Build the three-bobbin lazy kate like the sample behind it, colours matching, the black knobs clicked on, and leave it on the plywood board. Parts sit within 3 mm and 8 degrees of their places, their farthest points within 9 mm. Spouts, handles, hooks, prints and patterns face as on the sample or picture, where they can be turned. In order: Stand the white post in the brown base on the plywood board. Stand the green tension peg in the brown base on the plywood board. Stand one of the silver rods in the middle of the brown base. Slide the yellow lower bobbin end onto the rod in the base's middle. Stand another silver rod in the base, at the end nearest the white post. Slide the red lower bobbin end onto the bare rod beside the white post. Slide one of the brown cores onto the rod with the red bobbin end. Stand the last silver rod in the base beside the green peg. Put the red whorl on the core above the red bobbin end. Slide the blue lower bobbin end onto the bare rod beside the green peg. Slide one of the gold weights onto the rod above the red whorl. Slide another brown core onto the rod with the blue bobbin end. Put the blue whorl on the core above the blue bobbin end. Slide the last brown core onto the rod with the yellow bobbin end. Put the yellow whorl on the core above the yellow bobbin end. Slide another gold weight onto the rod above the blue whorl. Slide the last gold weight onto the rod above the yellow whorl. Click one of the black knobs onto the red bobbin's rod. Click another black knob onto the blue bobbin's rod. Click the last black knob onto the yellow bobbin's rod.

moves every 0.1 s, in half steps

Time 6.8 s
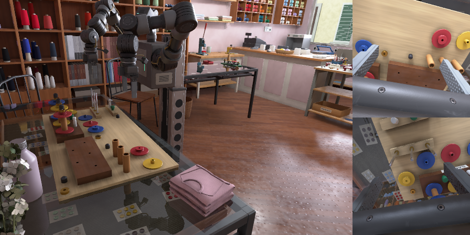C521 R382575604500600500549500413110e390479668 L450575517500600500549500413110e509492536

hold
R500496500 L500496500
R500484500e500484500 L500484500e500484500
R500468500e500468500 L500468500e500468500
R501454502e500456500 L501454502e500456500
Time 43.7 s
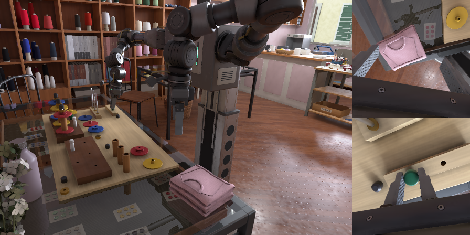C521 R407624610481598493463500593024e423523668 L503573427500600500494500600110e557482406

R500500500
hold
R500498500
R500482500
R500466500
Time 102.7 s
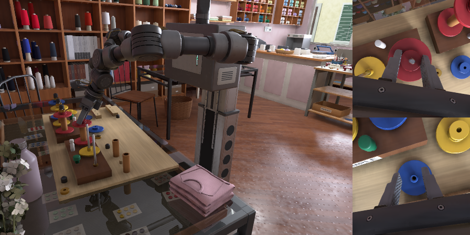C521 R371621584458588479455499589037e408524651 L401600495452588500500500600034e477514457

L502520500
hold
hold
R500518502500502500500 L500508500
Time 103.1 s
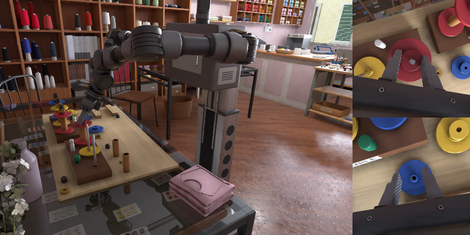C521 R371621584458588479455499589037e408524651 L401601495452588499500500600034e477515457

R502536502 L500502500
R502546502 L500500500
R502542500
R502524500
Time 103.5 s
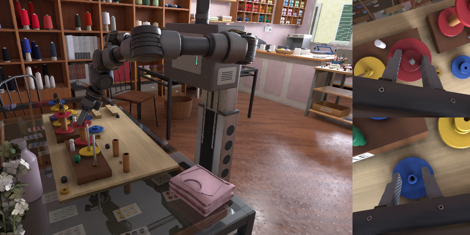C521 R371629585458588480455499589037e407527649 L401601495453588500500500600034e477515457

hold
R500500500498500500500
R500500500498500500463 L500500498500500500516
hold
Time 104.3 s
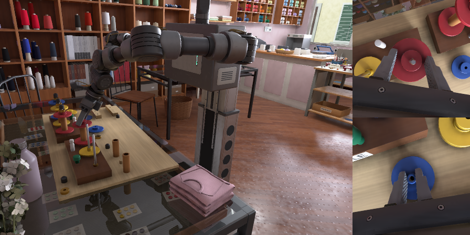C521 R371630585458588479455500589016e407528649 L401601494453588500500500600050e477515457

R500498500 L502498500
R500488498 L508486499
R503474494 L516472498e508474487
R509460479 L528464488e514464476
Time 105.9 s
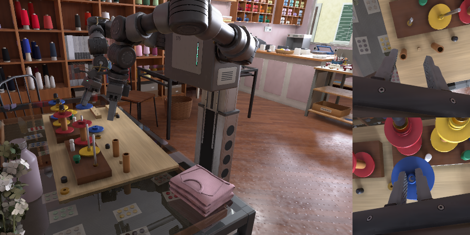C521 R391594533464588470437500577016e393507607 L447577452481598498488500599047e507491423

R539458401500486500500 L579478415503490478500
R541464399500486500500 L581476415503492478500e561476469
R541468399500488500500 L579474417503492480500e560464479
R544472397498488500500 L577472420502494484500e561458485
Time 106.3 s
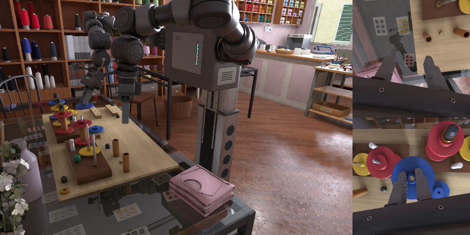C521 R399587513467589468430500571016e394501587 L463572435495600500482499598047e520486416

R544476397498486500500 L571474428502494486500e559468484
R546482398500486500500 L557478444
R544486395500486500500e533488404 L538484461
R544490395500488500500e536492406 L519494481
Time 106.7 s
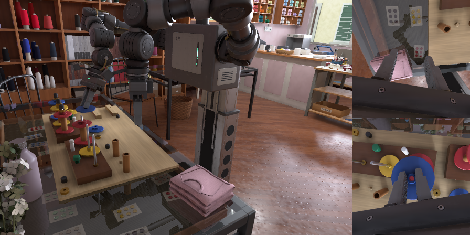C521 R408584492470589465423500564016e400499567 L473568424500600501480499598047e531481413

R544492395498486500500e537496415 L507498493
R548494398498486500500
R546494398498486502500
R548500398500488500500
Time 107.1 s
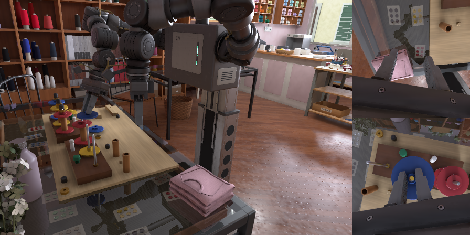C521 R417583471473588462418500557016e408499550 L474568424500600500480500598047e532481413

R546504398500488500500
R543514401
R538520411498494502500
R530522434
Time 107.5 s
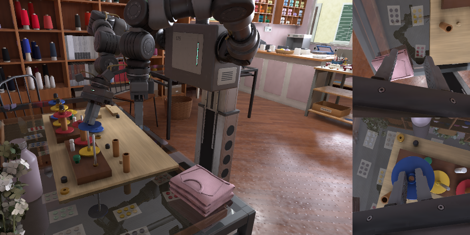C521 R425586452475588460415500552016e419503534 L474568424500600500480500598047e532481413

R519518456
R509512479
hold
hold
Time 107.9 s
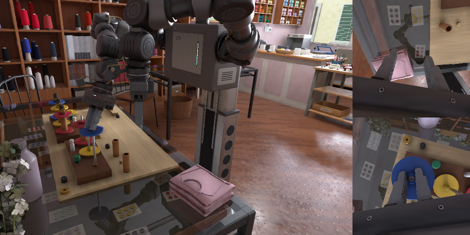C521 R427588448475588460415500552016e423506529 L474568424500600500480500598047e532481413

hold
hold
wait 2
R498498502
hold
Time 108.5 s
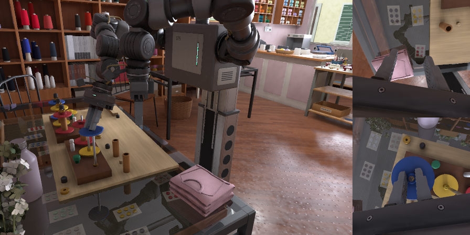C521 R427588448475588460415500552016e423506529 L474568424500600500480500598047e532481413

R498500502
hold
R500500500
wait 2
R504498499
hold
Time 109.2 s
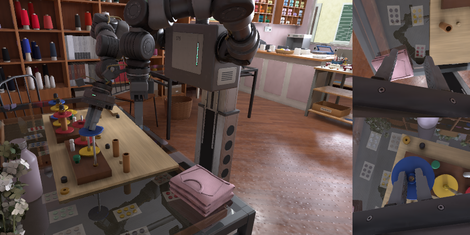C521 R427588448475588460415500552016e423506529 L474568424500600500480500598047e532481413

hold
R502500500
hold
hold
R504506501
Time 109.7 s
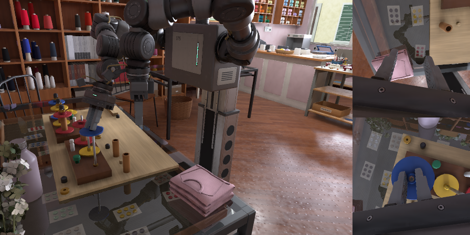C521 R427588448475588460415500552016e423506529 L474568424500600500480500598047e532481413

R506512501
R506516501
R504520501
R502532500
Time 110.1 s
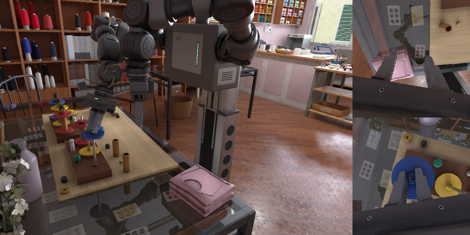C521 R428592448475588460415500552016e424508528 L474568424500600500480500598047e532481413

R500546500
R500564500
R500576500e505548493
R502582500e503552492
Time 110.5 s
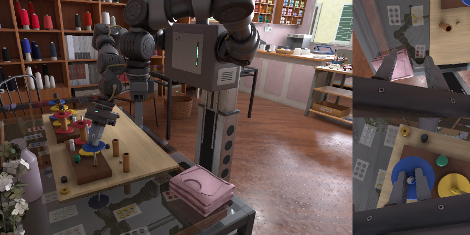C521 R428605448475588460415500552016e424516527 L474568424500600500480500598047e532481413

R502578500e503550496
R500570502498500500500
R500558502
R500542500
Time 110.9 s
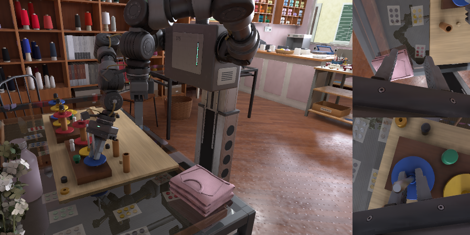C521 R428618448475588459415500552016e425526526 L474568424500600500480500598047e532481413

R502530500
hold
R502504500
R500500500
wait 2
R500500500500500498515
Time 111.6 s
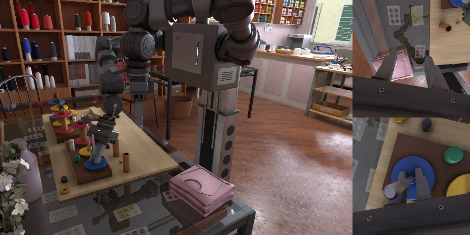C521 R428621448475588459415500552016e426529526 L474568424500600500480500598047e532481413

hold
R500500500500500500500
hold
hold
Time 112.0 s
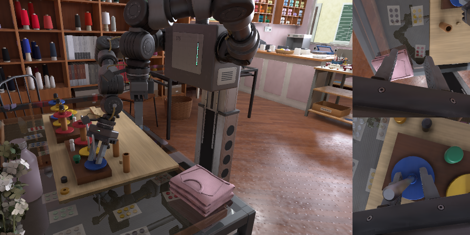C521 R428621448476588459415500552031e426529526 L474568424500600500480500598047e532481413

hold
R501490504
R506476511
R510464518
R511458522
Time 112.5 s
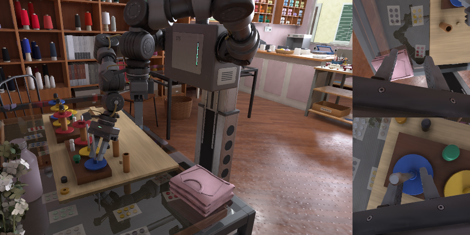C521 R430617450476588459415500552031e424526527 L474568424500600500480500598047e532481413

R507458533500500500517
R504466555
R499474577507502497500
R495482598516508490500e459466544 Le500500500
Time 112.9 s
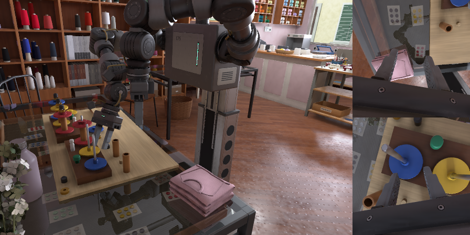C521 R431610460476589460415500552048e418519533 L474568424500600500480500598047e532481413

R490486610520512485500e459470546
R489492616525516483500e460474553
R483498615527516482500e462484551 L500500500
R477506616527516480500e461488557
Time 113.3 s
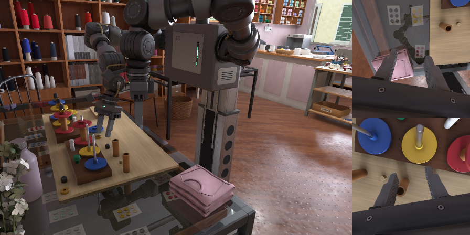C521 R428608482483596476420501560048e410514543 L474568424500600500480500598047e532481413

R467516612528516478500
R460526607528516478500
R453534600523516479500
R450538594519512483500
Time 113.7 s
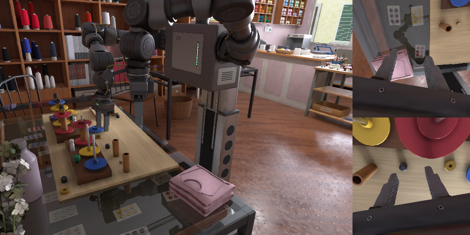C521 R421612503495600494427501569048e402516556 L474568424500600500480500598047e532481413

R451542588514508488500
R452546580
R460542563
R473538543
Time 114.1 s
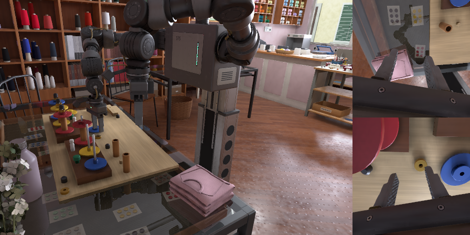C521 R411621519501600500430500571048e397521569 L473568424500600500480500598047e532481413

R485526522
hold
hold
hold
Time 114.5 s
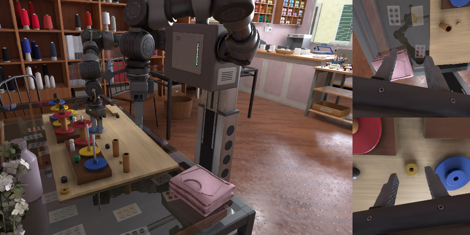C521 R409624522501600500430500571048e396523572 L474568424500600500480500598047e532481413

hold
R502516502
R502530502
R504540503
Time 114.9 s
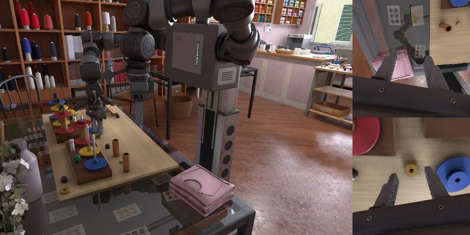C521 R410627522501600500430500571048e396525571 L474568424500600500480500598047e532481413

R502538502
R500524502
hold
R500500500
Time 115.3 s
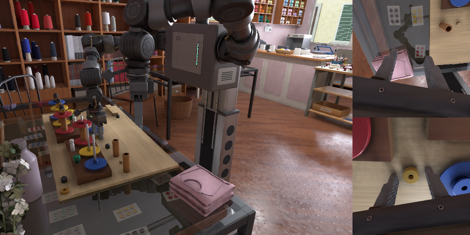C521 R410632522501600500430500571048e397529571 L473568424500600500480500598047e532481413

R502500500498500502460
R502500500500500502460
R500500500500500500460e501494496
R500500500500500500470
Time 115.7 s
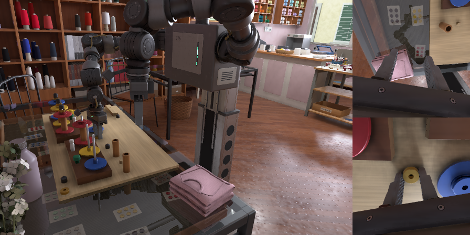C521 R410632522500600500430500571027e397529571 L474568424500600500480500598047e532481413

R500496500 L500502502
R500482500 L495514509
R498460498 L487530520
R497432493500502500500 L478554537
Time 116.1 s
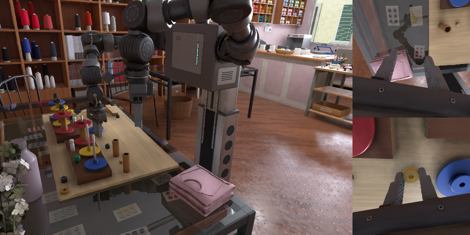C521 R410629522500600500430500571027e396526571 L472571426500600500480500598047e530483413

R496408485 L470572550
R494394475500504498500 L465586559
R493392467500504498500 L462588563
R491394454502506500500e514426472 L462590565
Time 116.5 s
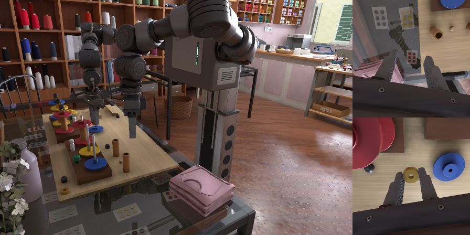C521 R409609518500600499431501573027e396513571 L466587437500600500480500598047e517493415

R488400446e520432462 L464588565
R485410435500504500500e530428450 L467586562
R484426431500506500500e535434444 L470582554
R485454439e532458448 L476568539
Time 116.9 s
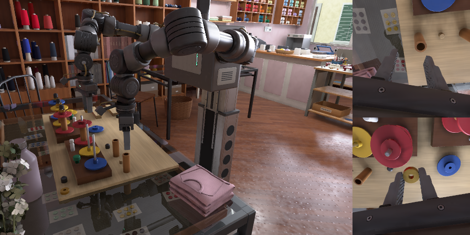C521 R406591505500600500434500575027e402499562 L459604449500600500480500598047e504505421

R489480454 L486550524
R494496475 L494526511
hold
hold
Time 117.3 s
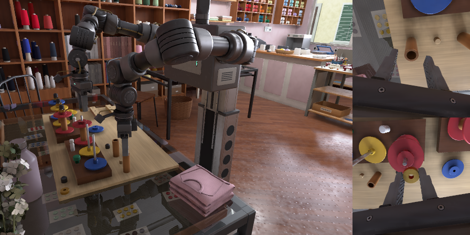C521 R404589499500600500435500576027e405497556 L457611452500600500480500598047e501510424

hold
hold
R498502490
R495506481
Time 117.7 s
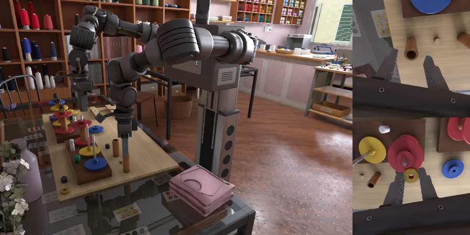C521 R404589499500600500435500576027e405498556 L457611452500600500480500598047e501510423

R495514477
R497518481
R498520490
R499520496
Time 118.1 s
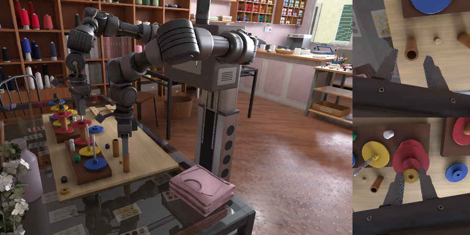C521 R403592495500600500435500576027e406500552 L457611452500600500480500598047e501510423

R500522500
R502524500
R502524500
R500522500
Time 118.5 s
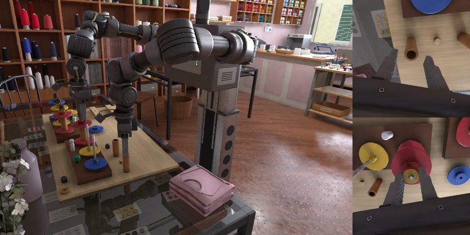C521 R403597495500600500435500576027e406504551 L457611452500600500480500598047e501510423

R500514500
hold
hold
L502510500
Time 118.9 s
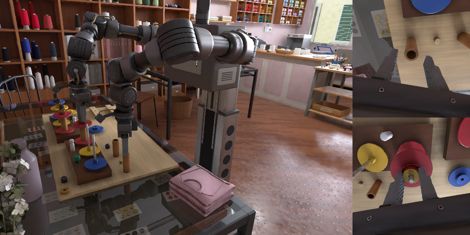C521 R403599495500600500435500576027e406505551 L457611452500600500480500598047e501510423

L502522502500502500500e493508505
L502534502
L502538502
L502536500
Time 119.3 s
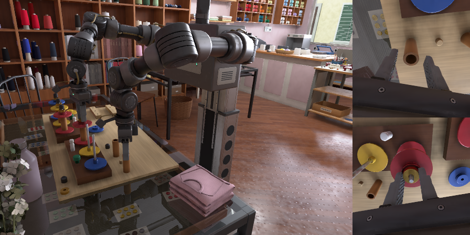C521 R403599495500600500435500576027e406505551 L457617453500600500481500598047e500514424

L500528500
L500516500
hold
hold
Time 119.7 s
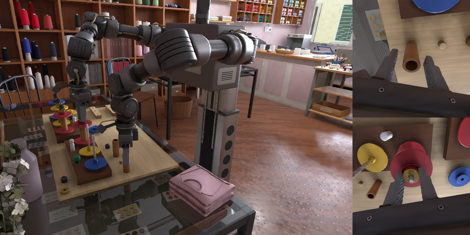C521 R403599495500600500435500576027e406505551 L458621453500600500481500598047e500517424

R500500500500500498515 L500498500498500500460
L500498500498500500460
R500500500500500500500 L500500502500500500460
L500500500500500500460
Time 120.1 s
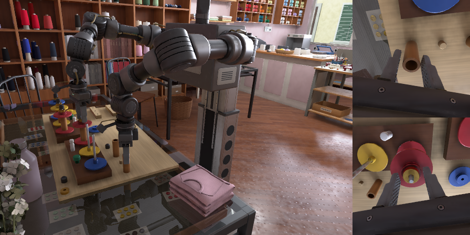C521 R403599495500600500435500576042e406505551 L457621453500600500481500598029e499516425

L500500500500500500471
hold
R500498500 L500496500
R500486500 L500482500
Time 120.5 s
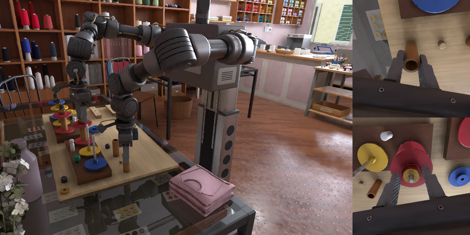C521 R403599495500600500435500576042e406505551 L457620452500600500481500598025e499516425

R501474504 L498462500
R504470515498500502500 L496438501
R507476531497500504514 L490420501500502500500
R510490556493500509500 L472408498
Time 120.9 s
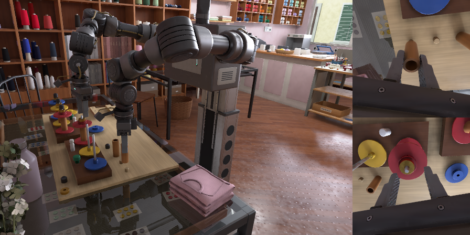C521 R404594499498600498434500576053e404501555 L456608452500600500482500598025e501509424

R511506578488498514500 L456400496500504498500
R505520592483498518500 L442400495500504498500
R498528595481498519500 L436402497500504500500
R492540592481498521500e471524599 L434406496500504500500e475440549
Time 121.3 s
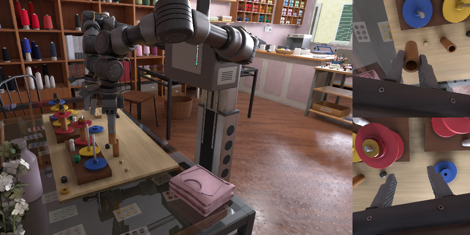C521 R404598517485598487434500575056e397502574 L444588451500600500484500599025e498496429

R487552585481496521500e476536593 L436416497500504500500e472448554
R484560581483496520500 L444442496
R483562576483498520500 L456470494
R484566568483498518500 L475490494
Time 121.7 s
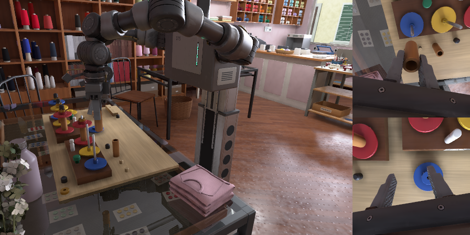C521 R402610533472593474432500573056e393511593 L434577451500600500486500599025e493489439

R487562559484498516500
R492552543488498512500 L500500500
R496538528
R499520510
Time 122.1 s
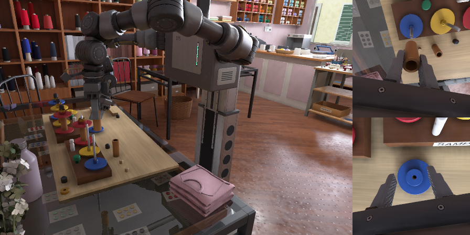C521 R400619540466589468431500573056e393524608 L433577451500600500486500599025e492489440

hold
hold
hold
hold
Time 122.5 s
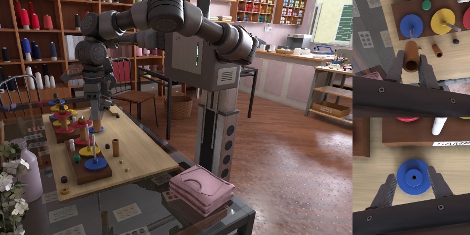C521 R400620540467589468431500573056e393524608 L433577450500600500486500599025e492489440

hold
hold
R502500498
hold
hold
